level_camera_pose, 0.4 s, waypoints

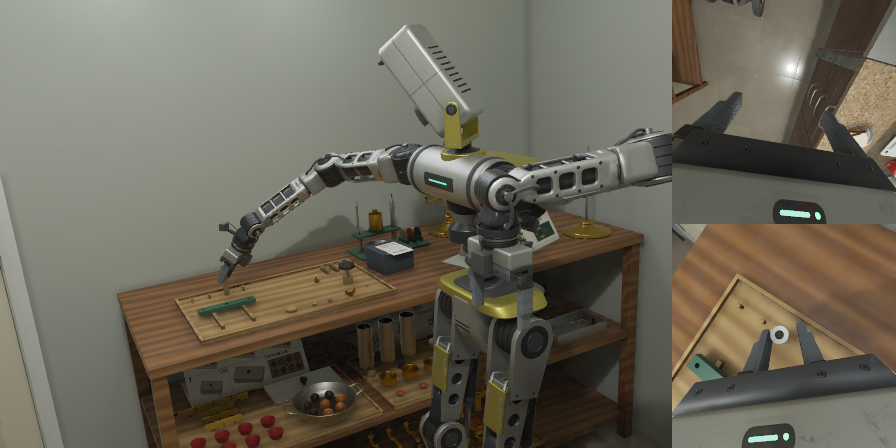R -411 702 1937, -55 81 20, 34 0 94, 36. L 237 475 1030, 0 100 0, 42 0 -91, 110. Base. Camera 774, -2 28 96, 100 9 0
R397676734445581520534500594036 L559619508500600500542500409110 B500500500

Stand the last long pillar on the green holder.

R397675734445581520534500594009
